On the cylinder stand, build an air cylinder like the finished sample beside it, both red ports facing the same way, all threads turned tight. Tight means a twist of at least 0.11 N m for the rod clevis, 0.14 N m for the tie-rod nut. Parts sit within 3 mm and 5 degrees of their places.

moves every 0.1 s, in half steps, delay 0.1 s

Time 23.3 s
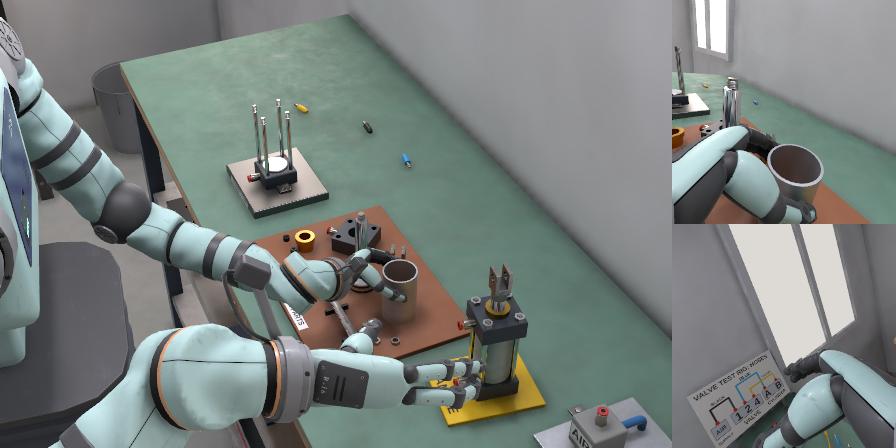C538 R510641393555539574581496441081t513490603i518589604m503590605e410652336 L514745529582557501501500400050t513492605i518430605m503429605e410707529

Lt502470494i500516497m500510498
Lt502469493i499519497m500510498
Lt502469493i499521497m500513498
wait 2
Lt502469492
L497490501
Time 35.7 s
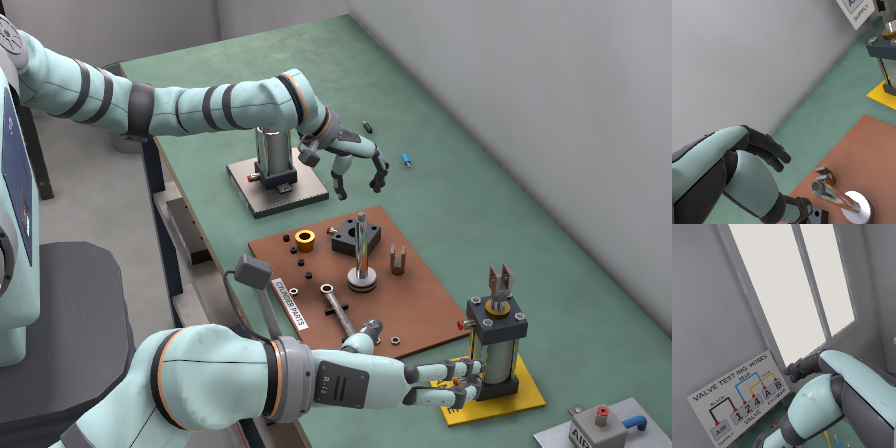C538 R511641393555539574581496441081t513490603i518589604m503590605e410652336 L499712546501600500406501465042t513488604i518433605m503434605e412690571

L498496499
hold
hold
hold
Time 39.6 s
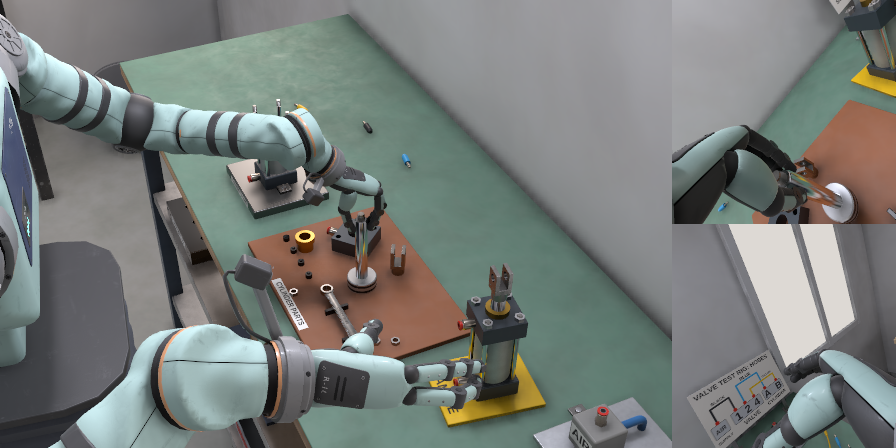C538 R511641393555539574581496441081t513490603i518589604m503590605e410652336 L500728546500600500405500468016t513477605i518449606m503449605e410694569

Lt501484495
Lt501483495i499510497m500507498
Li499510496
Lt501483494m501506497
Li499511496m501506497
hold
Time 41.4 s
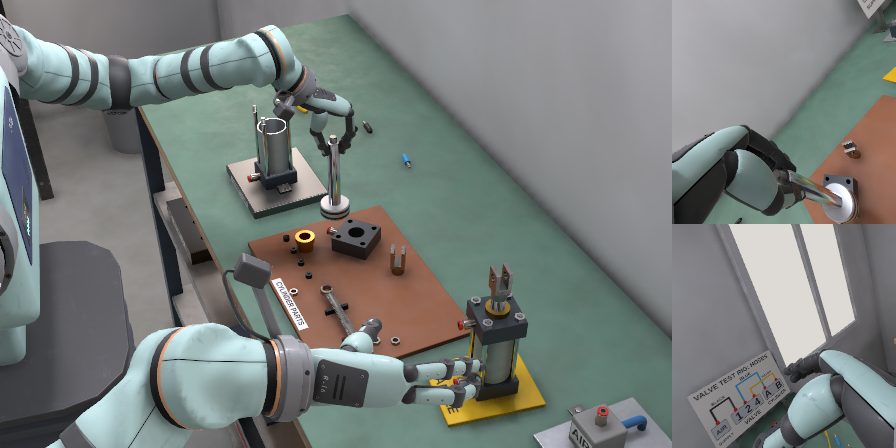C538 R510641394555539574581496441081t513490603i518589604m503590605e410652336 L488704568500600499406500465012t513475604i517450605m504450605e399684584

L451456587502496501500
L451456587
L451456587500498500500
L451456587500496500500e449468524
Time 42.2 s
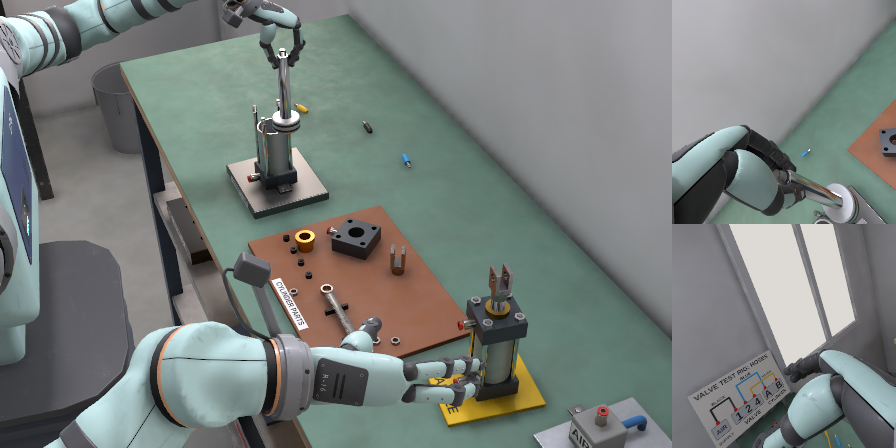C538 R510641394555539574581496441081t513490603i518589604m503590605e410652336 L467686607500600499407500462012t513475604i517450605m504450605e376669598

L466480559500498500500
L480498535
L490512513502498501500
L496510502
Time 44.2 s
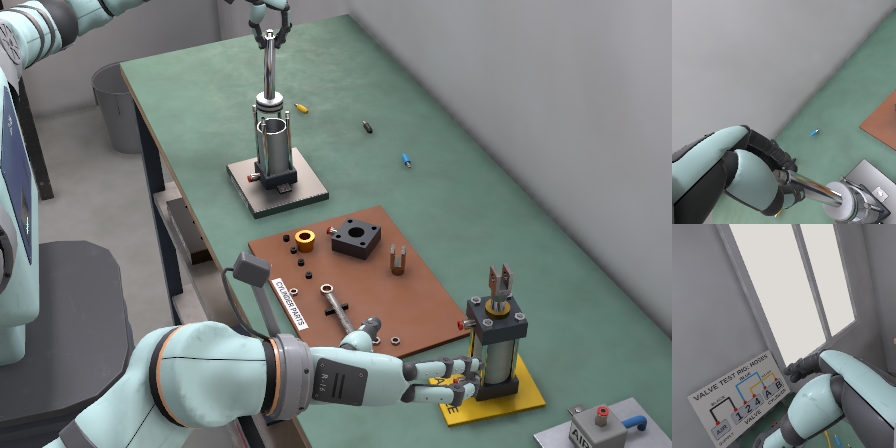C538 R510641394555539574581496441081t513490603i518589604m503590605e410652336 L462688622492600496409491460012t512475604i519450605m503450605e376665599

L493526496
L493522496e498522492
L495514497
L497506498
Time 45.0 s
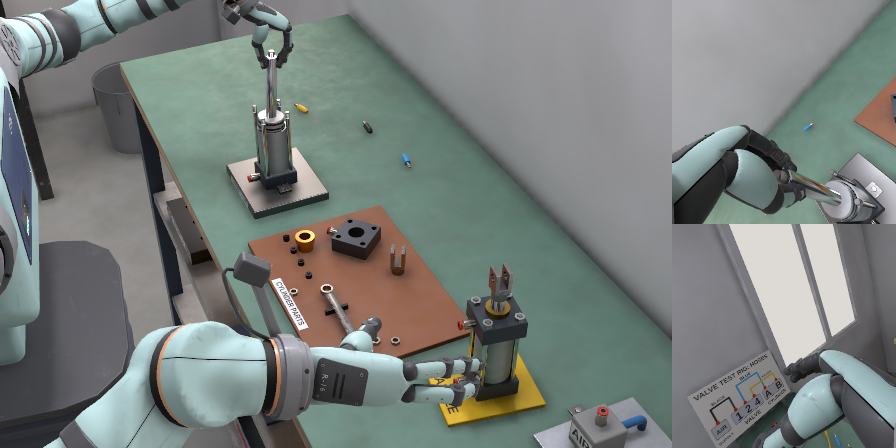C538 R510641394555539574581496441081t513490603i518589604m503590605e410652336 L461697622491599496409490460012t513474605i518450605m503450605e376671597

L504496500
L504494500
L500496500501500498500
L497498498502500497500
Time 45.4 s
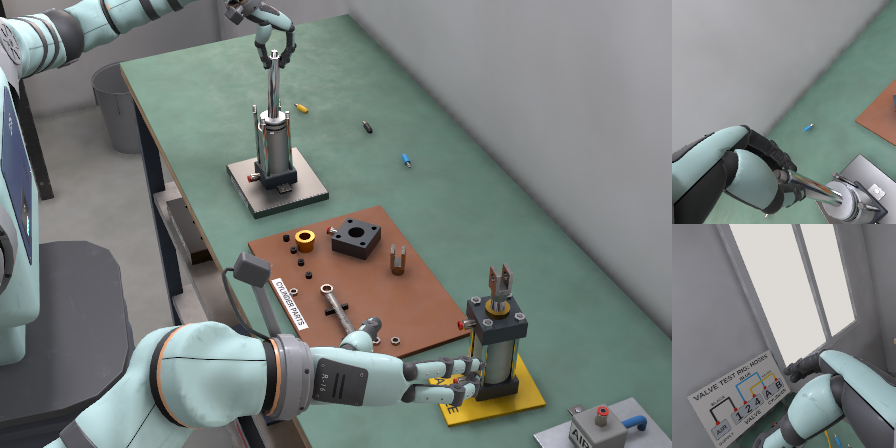C538 R510641394555539574581496441081t513490603i518589604m503590605e410652336 L463697623491599496409490460012t513474605i518450605m503450605e377671597

L490498494503500495500
L484500491503500490500
L482502492504500489500
L482504492506500490500
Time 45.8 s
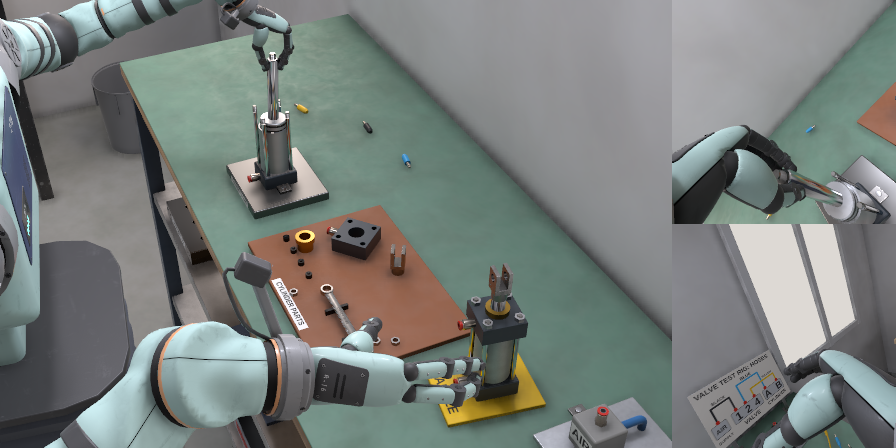C538 R510641394555539574581496441081t513490603i518589604m503590605e410652336 L461699622495600498409495460012t513474605i518450605m503450605e373673596

hold
L497496498
hold
hold
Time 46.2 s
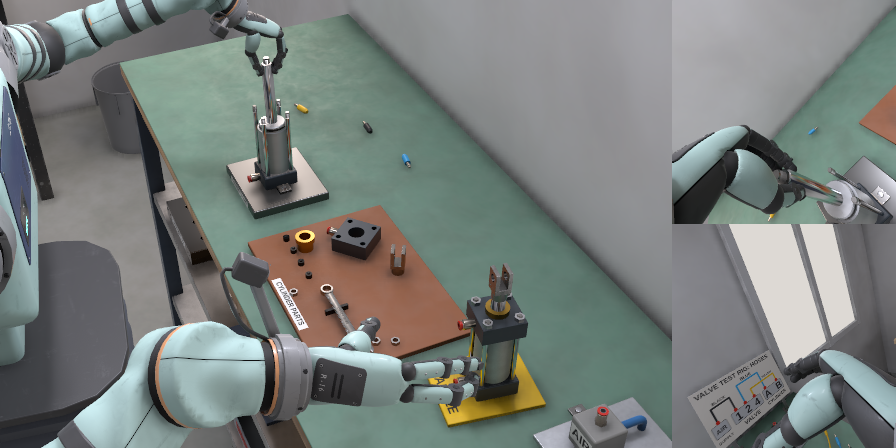C538 R510641394555539574581496441081t513490603i518589604m503590605e410652336 L459700621500600500408500460012t513474605i518450605m503450605e369675595

Lt502478491i499514494m501511494
L497496498
L497508498
L497522498501500498500
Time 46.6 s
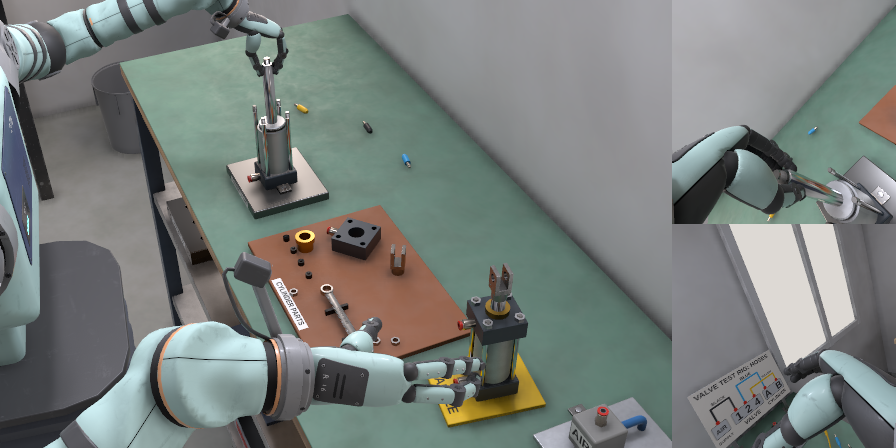C538 R510641394555539574581496441081t513490603i518589604m503590605e410652336 L459700621500600500408500460012t513475605i519450605m504450605e369675595

L497534498
L497540498
L498542496499500497500
L497538498
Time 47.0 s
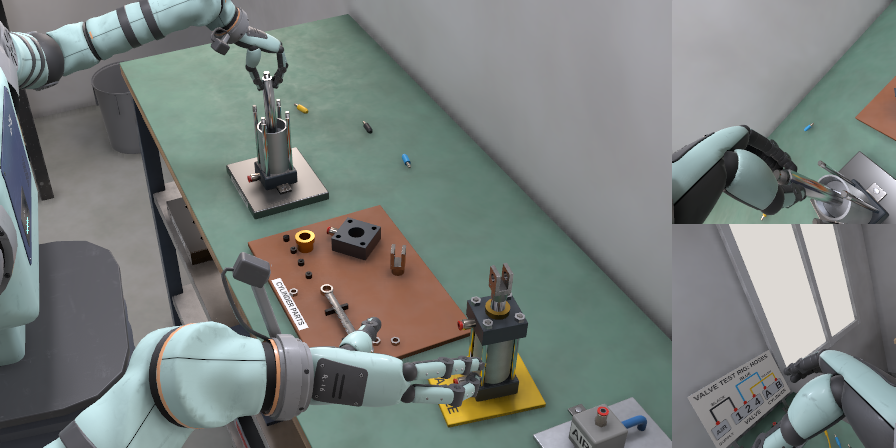C538 R510641394555539574581496441081t513490603i518589604m503590605e410652336 L459708621500600500408500460012t513475604i519450605m504450605e368679593

L498528499
L499518497
L499512497
L498508499
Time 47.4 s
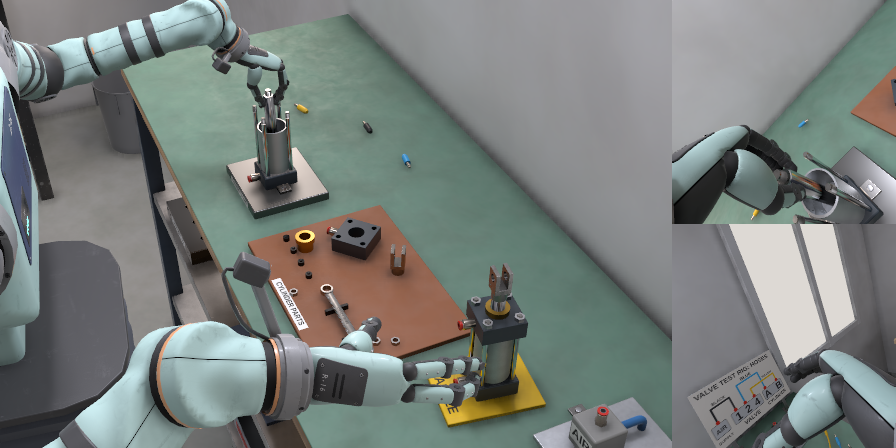C538 R510641394555539574581496441081t513490603i518589604m503590605e410652336 L459716621501600500408501460012t513475604i519450605m504450605e368683590

L498502499
hold
hold
L498498499t501488497i499506498m500505498
Lt500499500i500500501m500501500
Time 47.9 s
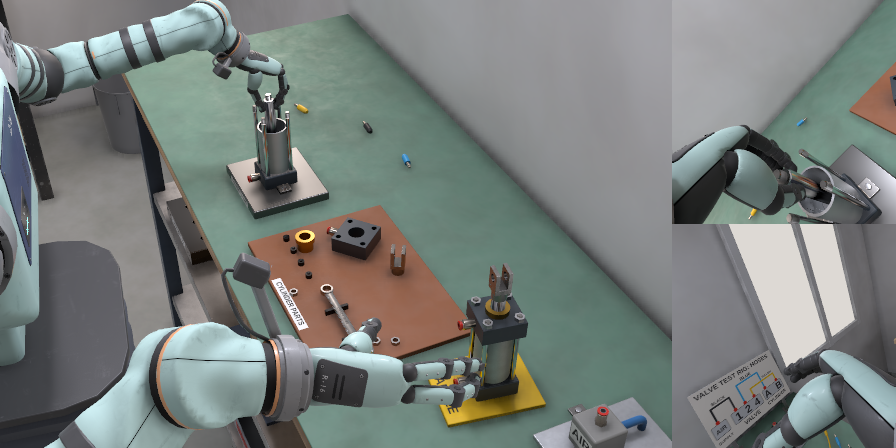C538 R510641393555539574581496441081t513490603i518589604m503590605e410652336 L459718621501600500408501460012t513475604i519450605m504450605e368684590

Lt500501500i500499500m500499500
Lt500501500i500499500m500498500
Lt500502499i500498499m500498499
Lt500503500i500498500m500498500
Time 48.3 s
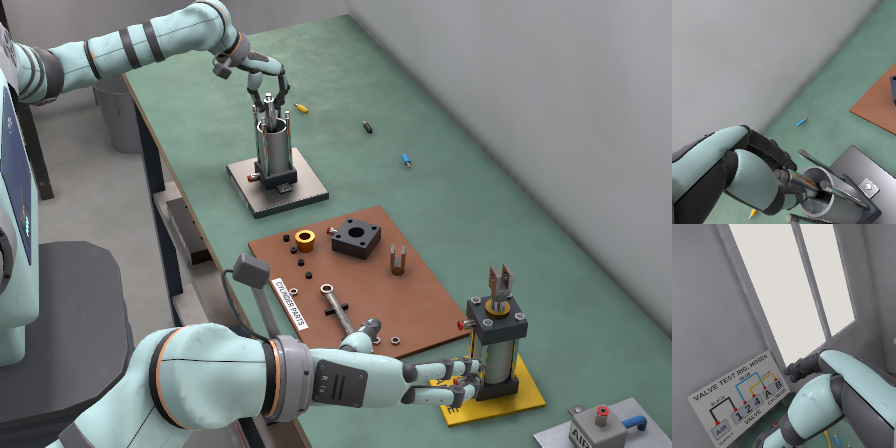C538 R510641393555539574581496441081t513490603i518589604m503590605e410652336 L459718621501600500408501460016t514477605i519448606m504449605e368684590

Lt500507500i500492500m500491500
Lt499505500i499491500
Lt499503500m499494500
Li499498500
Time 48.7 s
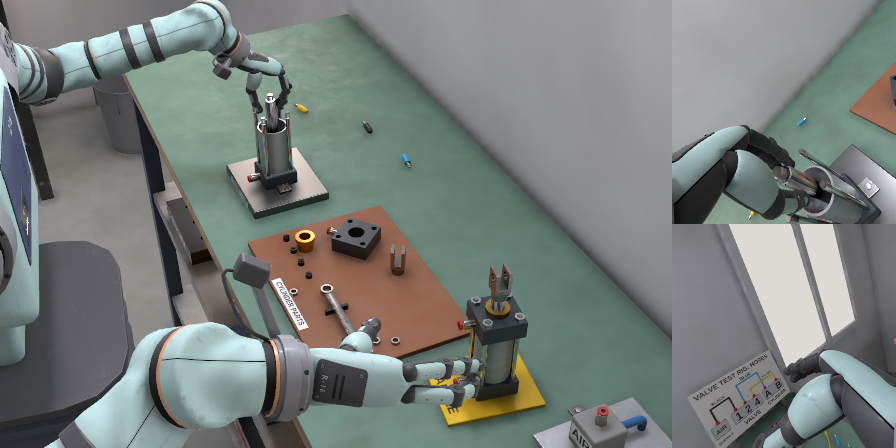C538 R510641394555539574581496441081t513490603i518589604m503590605e410652336 L459718621501600500408501460025t514481605i519443605m504443605e368684590

hold
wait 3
L499498502
hold
hold
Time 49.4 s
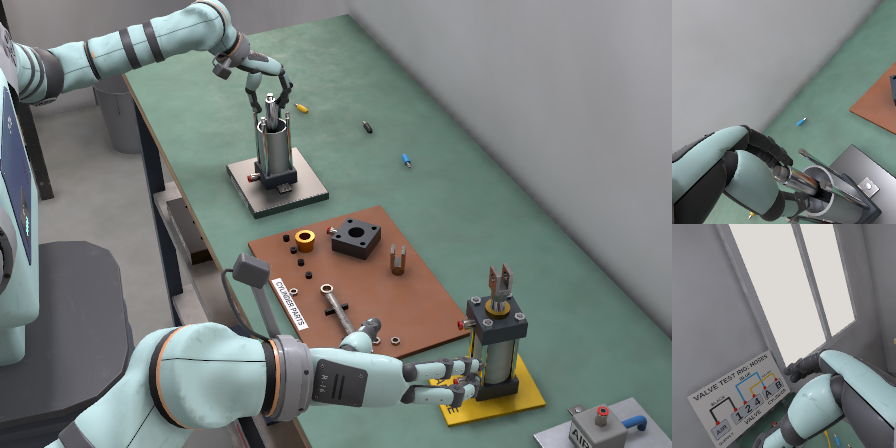C538 R510641393555539574581496441081t513490603i518589604m503590605e410652336 L459718621501600500408501460031t513483605i518439605m503439605e368684590

hold
L498482499t500505500i500495500m500494500
L498464499t500511500i500489500m500489500
L504454493500498500500t500516500i500484500m500484500
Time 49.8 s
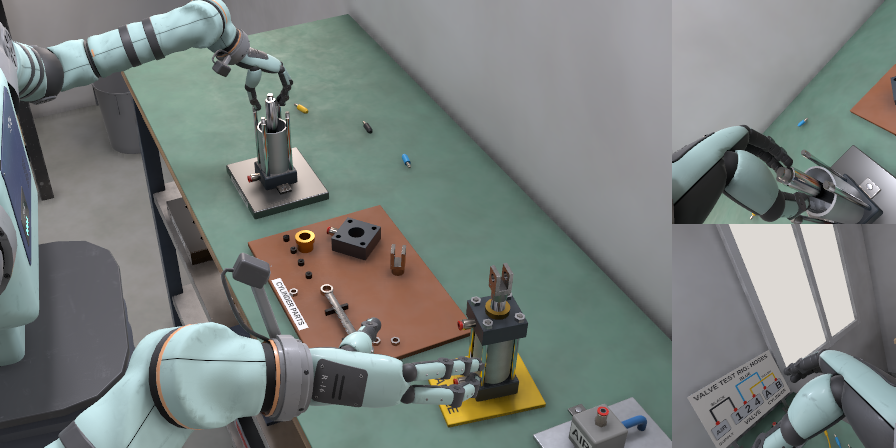C538 R510641394555539574581496441081t513490603i518589604m503590605e410652336 L459716621501600500408501460035t513485605i518437605m503436605e368683590

L510456483498496499500t500518500i500482500m500483500
L520484465492486493500t500518499i500483499m500482500e514514492
L531516451488478488500t500513499i500488499m500487500
L539536442486474487500i500493499m500492500
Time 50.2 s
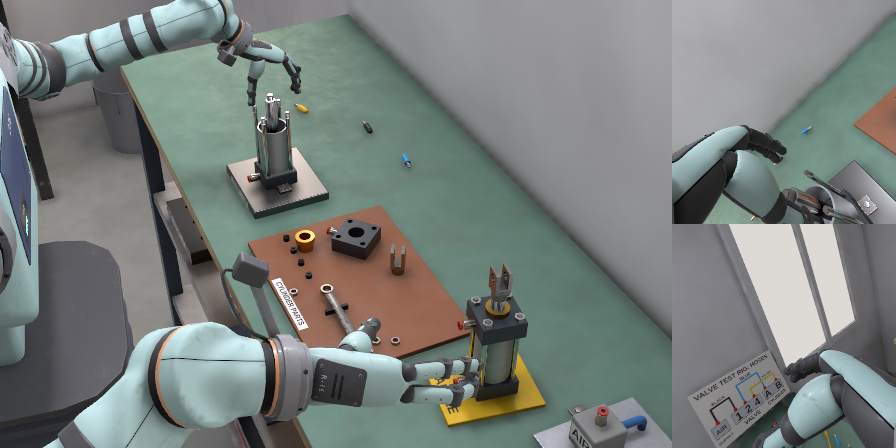C538 R510641394555539574581496441081t513490603i518589604m503590605e410652336 L462711615505600497412503453078t513506604i518415605m503416606e369682591

L544544437486472487500t500503499
L543548435486472487500
L541550434486472487500
L543548435486472487500
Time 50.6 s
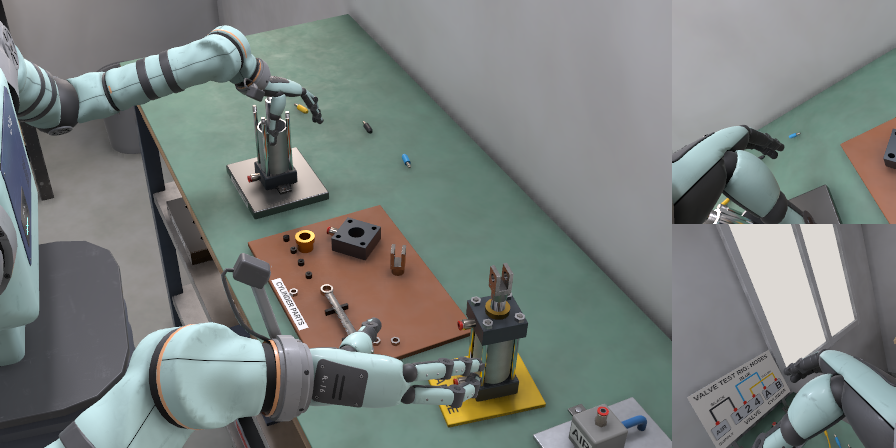C538 R510641393555539574581496441081t513490603i518589604m503590605e410652336 L471720603514598489423504437081t513510603i518411604m503411606e375693582

L543548435486472487500
L541548434486474487500
L541548434486474487500
L538546439488474488500
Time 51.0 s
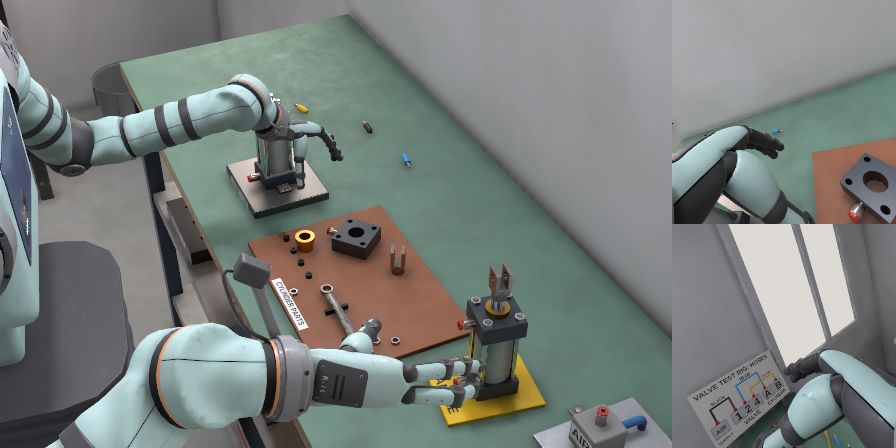C538 R510641393555539574581496441081t513490603i518589604m503590605e410652336 L481731588526595483438503421081t512510603i518411604m503410606e382704568

L535540444490476489500
L527530458492482490500
L515518474494488494500
L506508490
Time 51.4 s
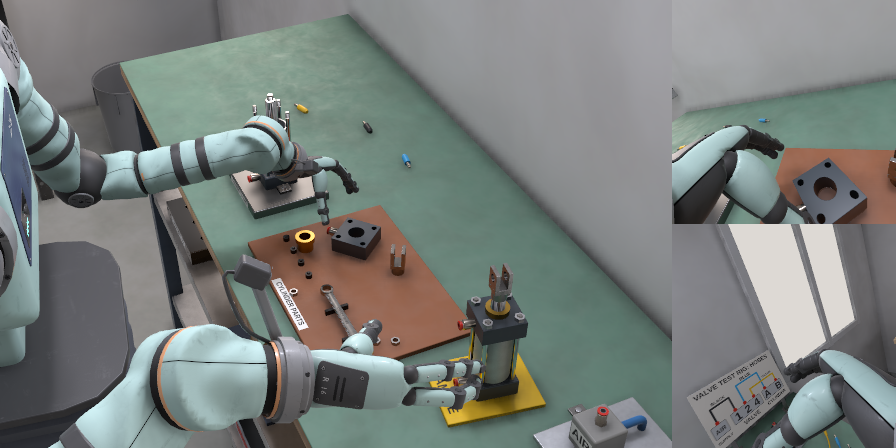C538 R510641393555539574581496441081t513490603i518589604m503590605e410652336 L490741575538591481454500411081t513510603i518411604m503410606e389710555

hold
hold
hold
L497498501
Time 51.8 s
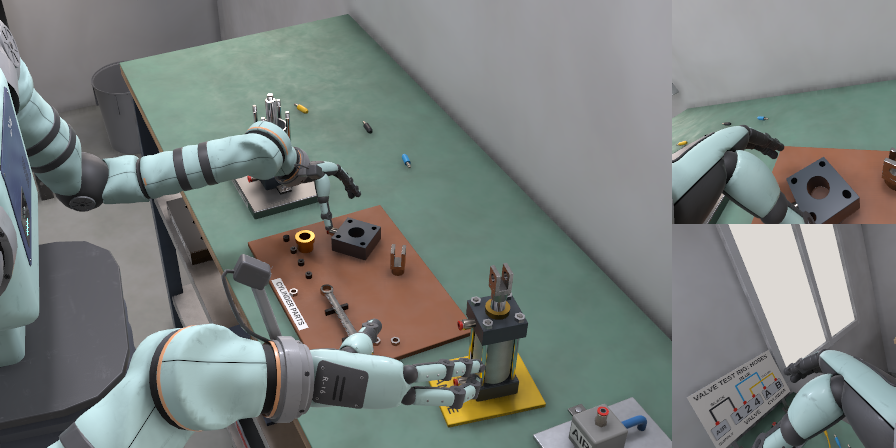C538 R510641393555539574581496441081t513490603i518589604m503590605e410652336 L491742574538590481456500410081t513510603i518411604m503410606e390710553

hold
hold
hold
L496498502
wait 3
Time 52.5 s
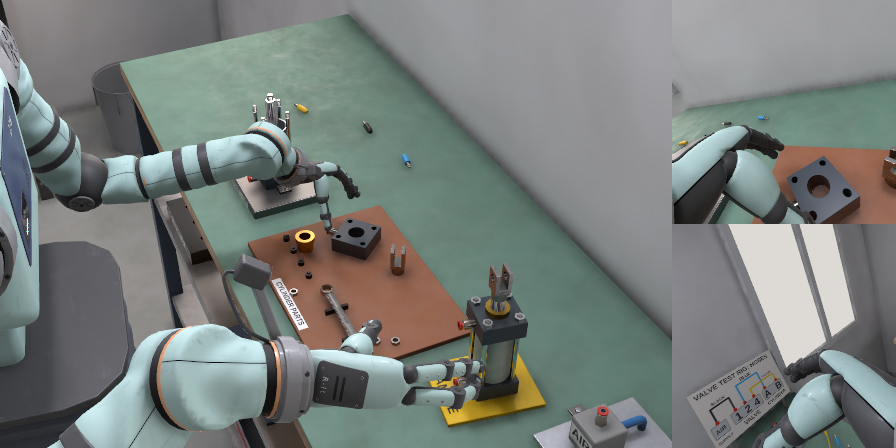C538 R510641393555539574581496441081t513490603i518589604m503590605e410652336 L491742574538590481455500410081t513510603i518411604m503410606e389710553

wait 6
L505510499
L512524495501498498500
L515530495
L515532495
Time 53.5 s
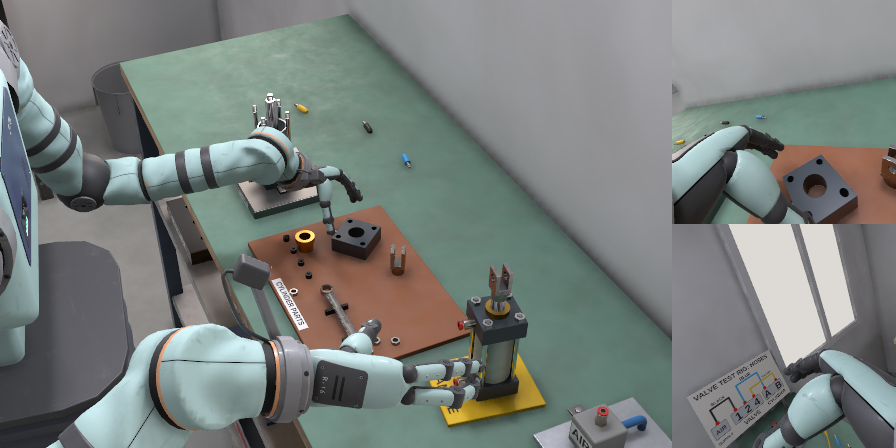C538 R510641393555539574581496441081t513490603i518589604m503590605e410652336 L492745573539590481456500410081t513510603i518411604m503410606e391710552

L513530494498500499500
L510526494
L507524495
L506520497
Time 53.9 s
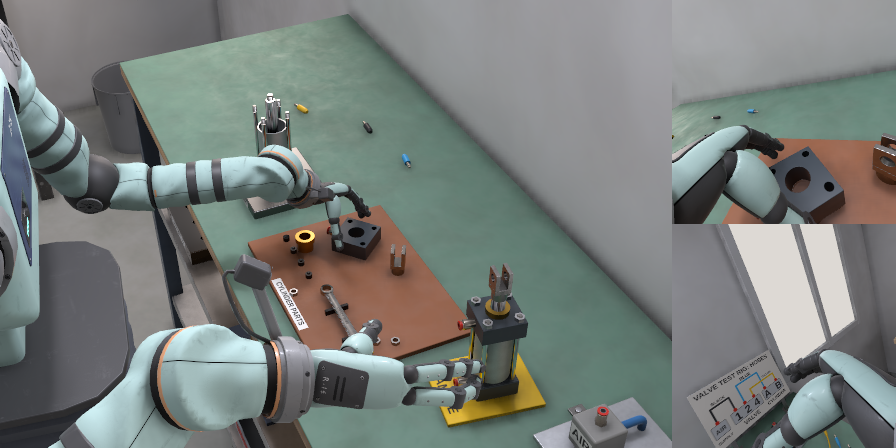C538 R510641393555539574581496441081t513490603i518589604m503590605e410652336 L496752572539590481456500410081t513510603i518411604m503410606e394710551

L503510499
hold
hold
hold
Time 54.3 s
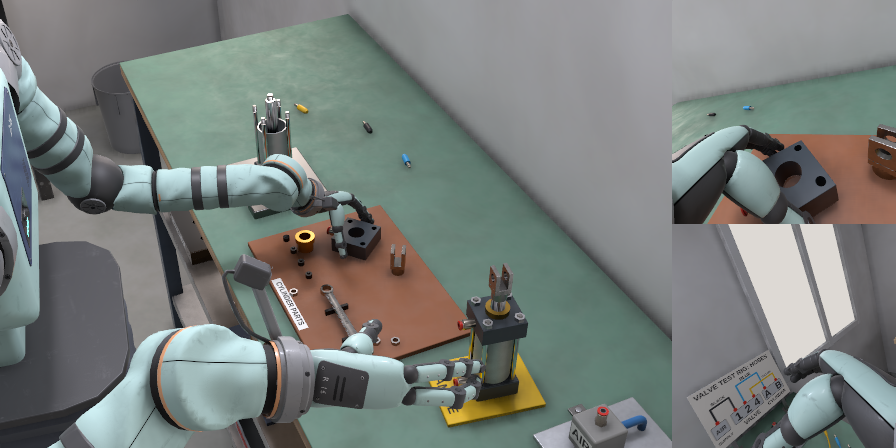C538 R510641393555539574581496441081t513490603i518589604m503590605e410652336 L497755571539590481456500410081t513510603i518411604m503410606e395710550

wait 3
Lt500491501i500507501m500504499
Lt500490501i500508501m500505499
Li500508501m500505500
Lt500494500i500506500m500506500
Lt500494500i500505500m500506500
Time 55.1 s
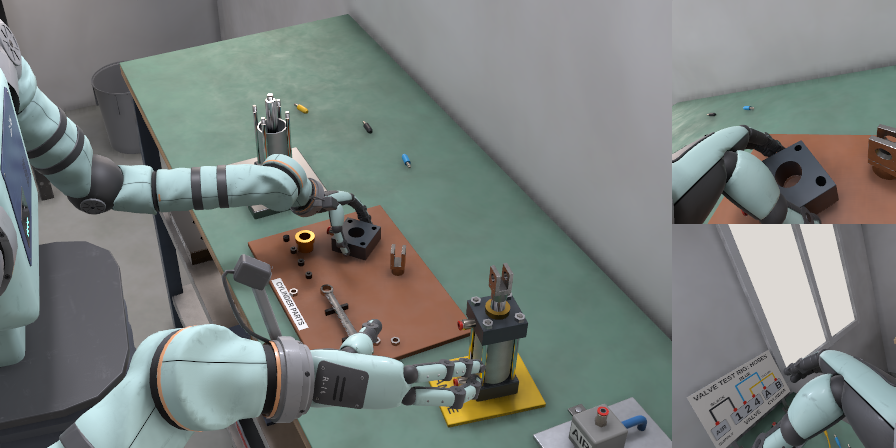C538 R510641393555539574581496441081t513490603i518589604m503590605e410652336 L497755571539590481456500410071t513501604i518419605m503416605e395710550

Lt500493500i500505500m500505500
Lt500493500i500505500m500506500
Lt500498500i500500501m500505500
Lm500505500
Lt501488500i500507500m500502500
Lt501474498i499517499m500507500
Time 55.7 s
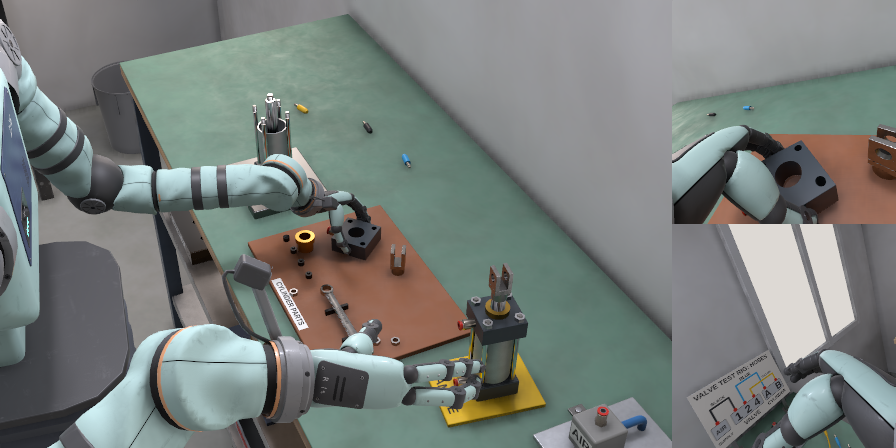C538 R510641393555539574581496441081t513490603i518589604m503590605e410652336 L497755571539590481456500410063t513498604i518422606m503423605e395710550

Lt502462493i499524497m500511499
Lt502462493m500512499
Lt503463492i500524498
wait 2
L499480502t502464492m501513499
L499460502
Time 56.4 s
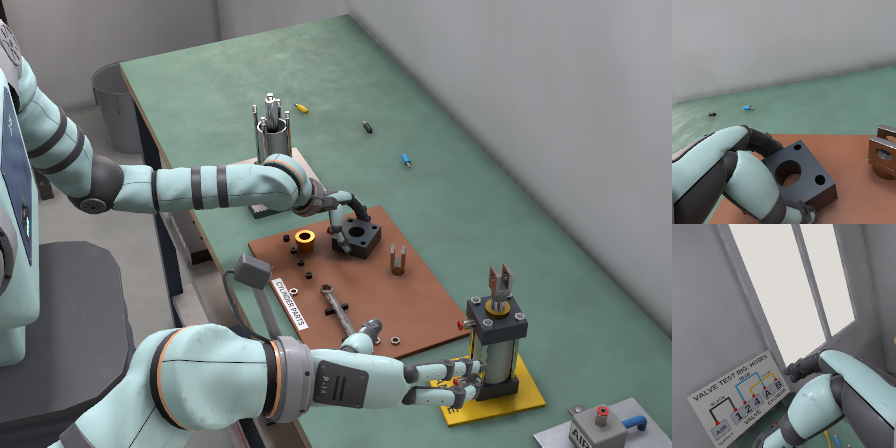C538 R510641393555539574581496441081t513490603i518589604m503590605e410652336 L497755571539590481456500410059t513495605i518424605m503423605e395710550

L496438502500494500500e500500500
L494422503500488500500e504502493
L487418511500478500500e509502484
L480418523500470500500e509498493
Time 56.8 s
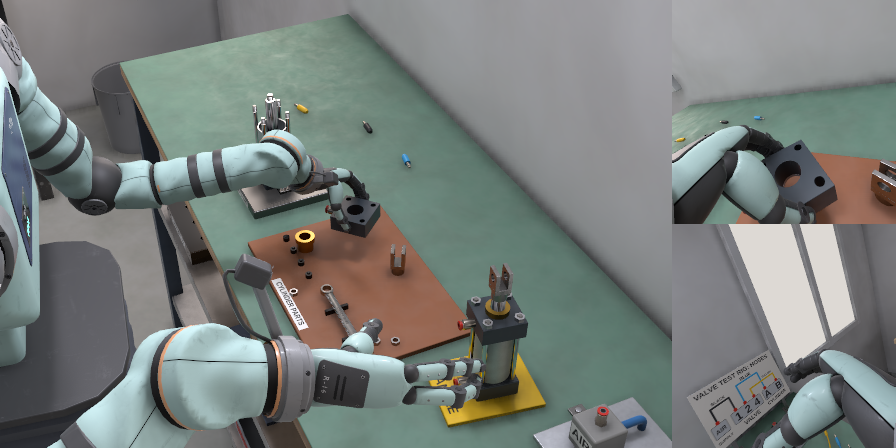C538 R511641393555539574581496441081t513490603i518589604m503590605e410652336 L496741572540590483462500407059t511495605i518424605m504423605e395710550

L467424541500468500500e503498502
L453432556500470500500e497502501
L447440566500474500500t505464492
L444444572500474500500
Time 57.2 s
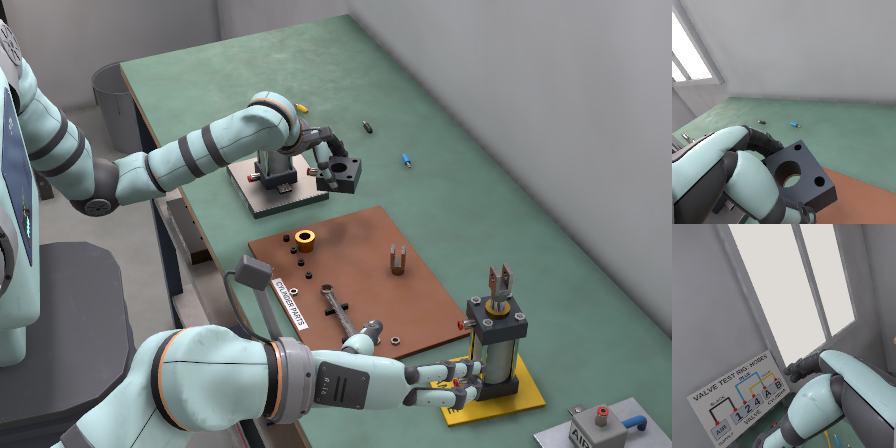C538 R511641393555539574581496441081t513490603i518589604m503590605e410652336 L490727580543590492482500402059t511495604i519424605m504423605e396710549

L441446572500472500500
L442448571502472501500e499496509
L442448571502472501500
L441448572502470501500
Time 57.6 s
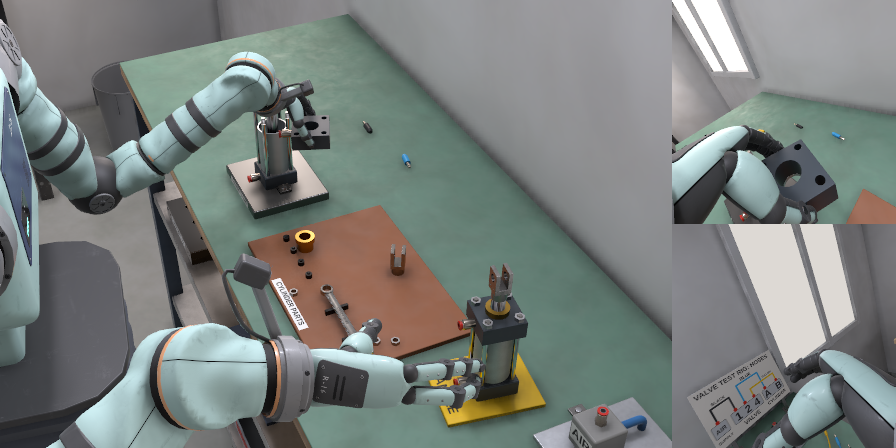C538 R510641393555539574581496441081t513490603i518589604m503590605e410652336 L476715598543590502504500400059t513495605i518424605m504423605e395710550

L441450572500470500500
L445450570500472500500
L447460566502472501500
L451472560502472501500
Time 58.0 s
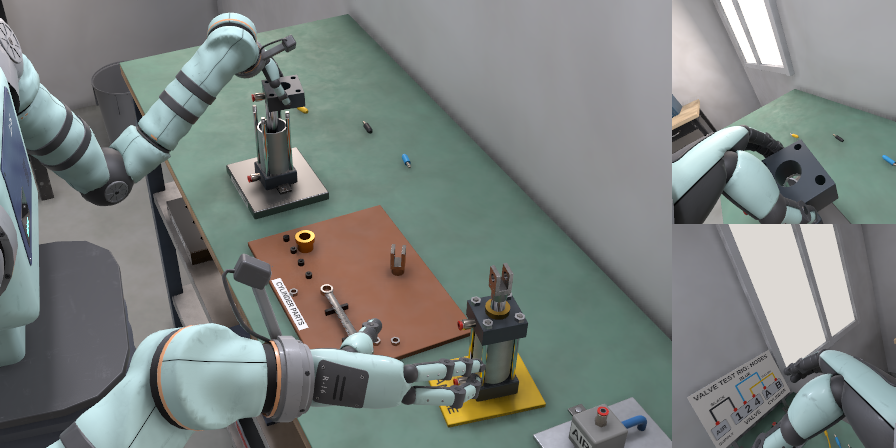C538 R510641393555539574581496441081t513490603i518589604m503590605e410652336 L464705614542590510526499403059t513495605i518424605m504423605e399708552

L466492538502478501500
L484508516502484501500
L495508504
hold
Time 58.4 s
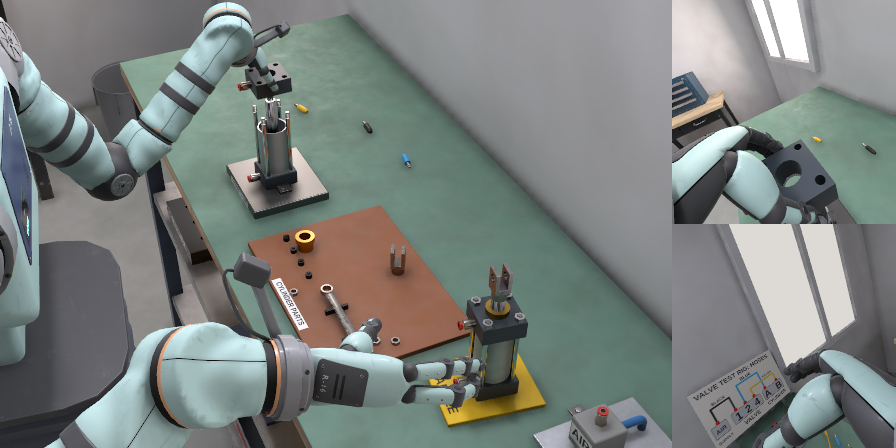C538 R510641394555539574581496441081t513490603i518589604m503590605e410652336 L459705621540590517540500408059t513495605i518424605m504423605e401706554

hold
hold
L496496500
L496500500498498499500
L498506499
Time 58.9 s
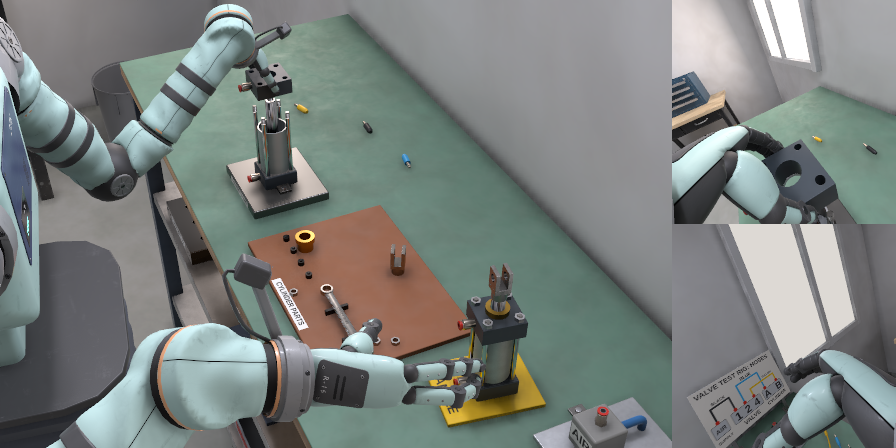C538 R510641393555539574581496441081t513490603i518589604m503590605e410652336 L459705621539590517540500408059t513495605i518424605m504423605e400707554

L499506497497498501500
L498506499
L497506501
L496508500i498525497m499513498
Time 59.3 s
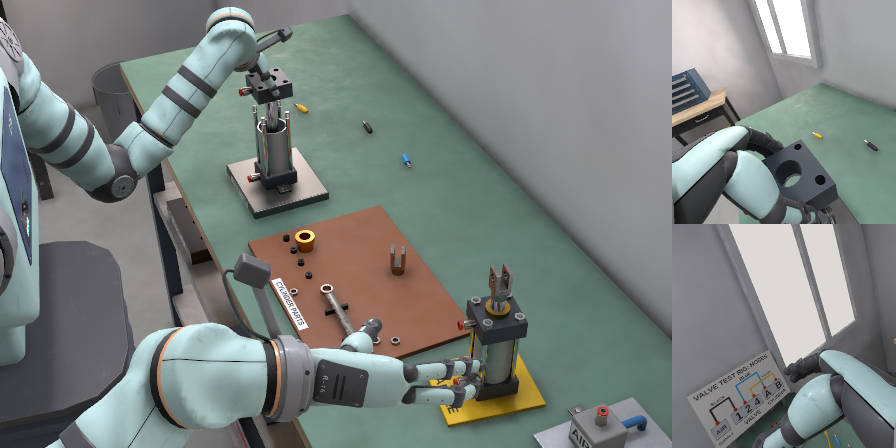C538 R510641393555539574581496441081t513490603i518589604m503590605e410652336 L459707620539591516541499409059t513495605i518424605m504423605e401707553

L496508500
L497508501
L498506499
L498506499
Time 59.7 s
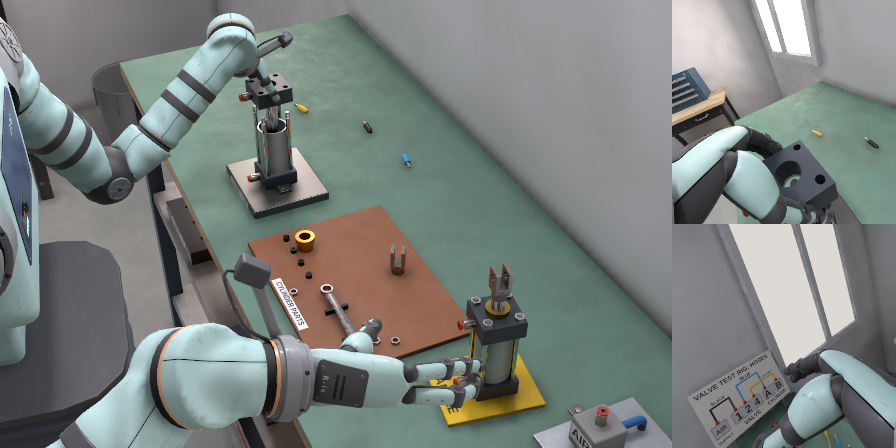C538 R510641393555539574581496441081t513490603i518589604m503590605e410652336 L459710620539591516541499409059t514495605i517424605m503423605e399707553

L497506501
L497506501
L498506499
L498508499
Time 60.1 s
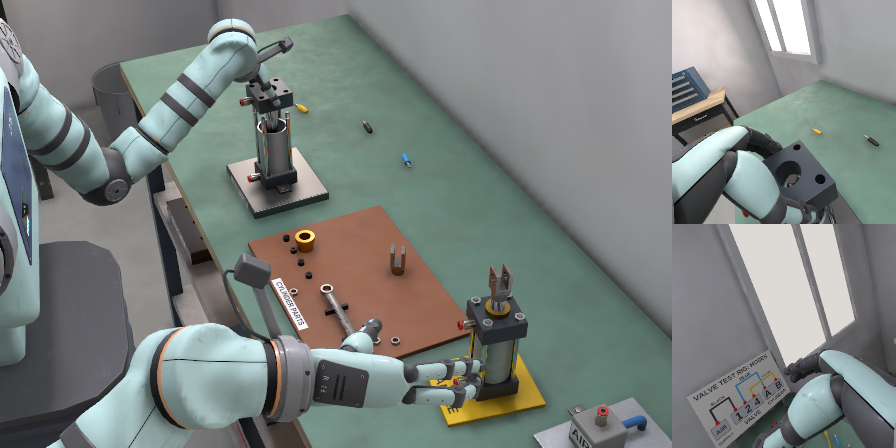C538 R510641393555539574581496441081t513490603i518589604m503590605e410652336 L459712620539591516541499409059t514495605i517424605m502423605e398708553

L496508500t501464492i501525498m501512499
L496506500
L497506501
L497506501
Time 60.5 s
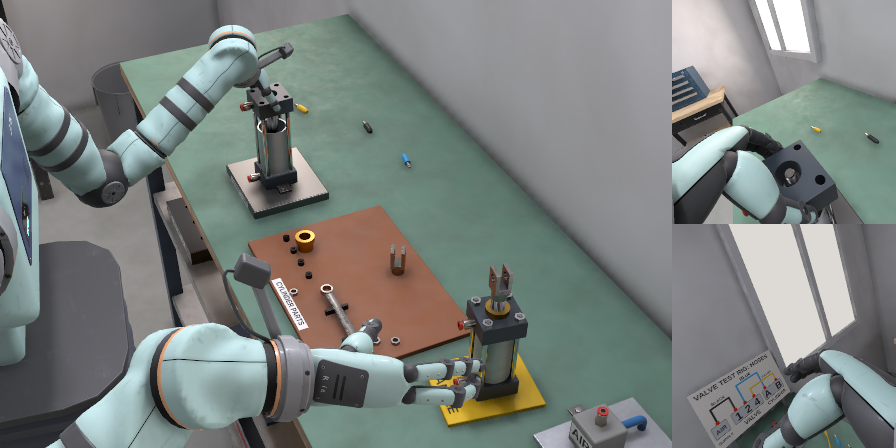C538 R510641393555539574581496441081t513490603i518589604m503590605e410652336 L459715620539591516541499409059t513495605i518424605m503423605e397708552

L497506501e490502506
L497506501
L497506501
L497506501
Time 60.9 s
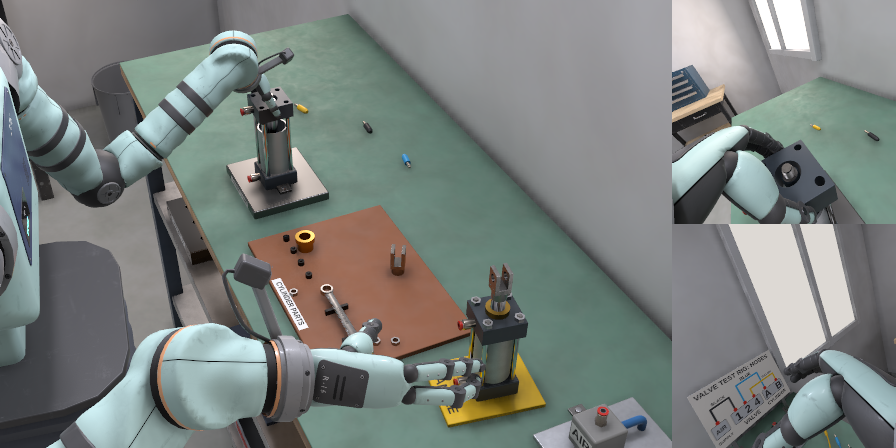C538 R510641393555539574581496441081t513490603i518589604m503590605e410652336 L459717620539591516541499409059t512495605i518424605m503423605e395709553

L497508501
L497508501
L498506499
L498506499
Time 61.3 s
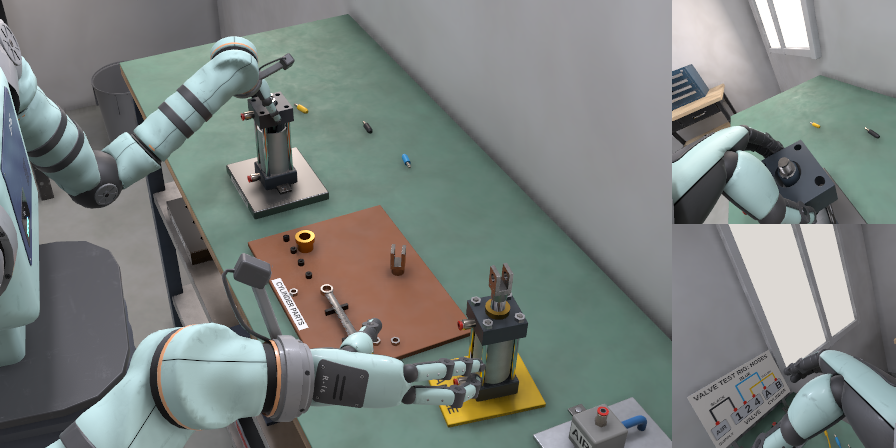C538 R510641393555539574581496441081t513490603i518589604m503590605e410652336 L459720620539591516541499409059t512495605i518424605m503423605e394709553

L497506501
L497506501
L498506499
L498506499
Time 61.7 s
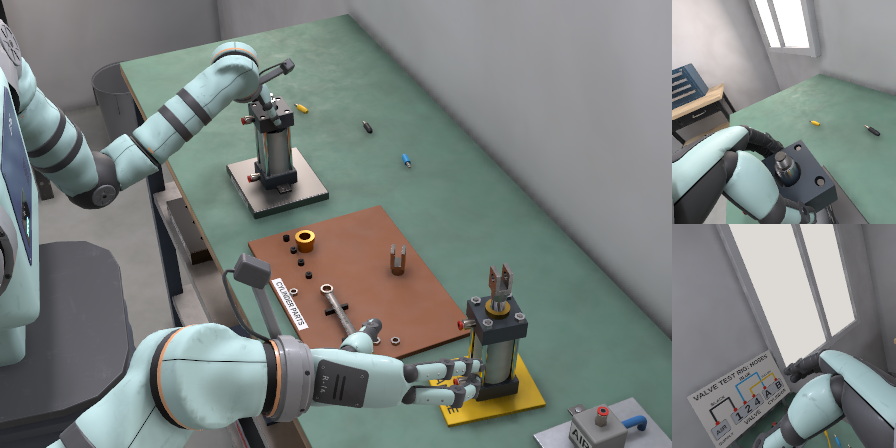C538 R510641393555539574581496441081t513490603i518589604m503590605e410652336 L459722620539591516541499409059t512495605i518424605m503423605e393709553

L497508501
L496508500
hold
L497500501t504464492
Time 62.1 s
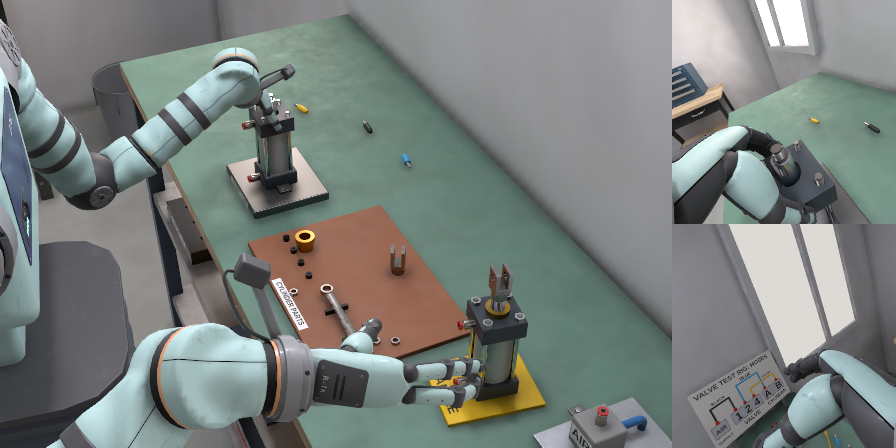C538 R510641393555539574581496441081t513490603i518589604m503590605e410652336 L459725620539591516541499409059t512495605i518424605m503423605e392710552

hold
hold
Lt503468494i498523498m500512499
L499500502t501485499i499511500m500505500
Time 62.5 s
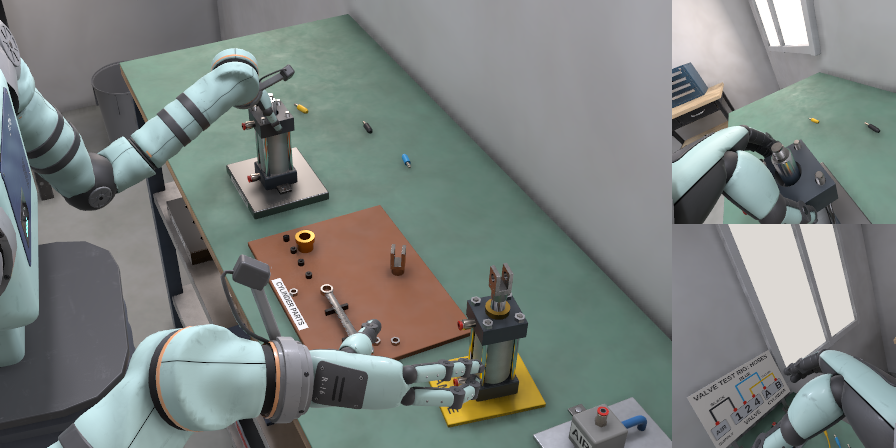C538 R510641393555539574581496441081t513490603i518589604m503590605e410652336 L459725620539591517541499409059t513495605i519424605m504423605e392710552

Lt499500500i501500500m500499500
Lt499501500i501499500
Lt500501500i500498500m500498500
Lt500501500i500498500m500498500
